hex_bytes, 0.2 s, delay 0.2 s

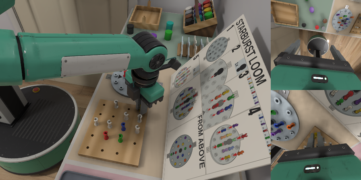R 37 471 363, 0 100 0, 60 0 -80, 11. L -45 183 739, 0 100 0, -22 0 -98, 110. Camera 1302, 3 73 68, 100 -4 0

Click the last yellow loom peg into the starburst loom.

8027436CB800800800FF8800800800800800800000
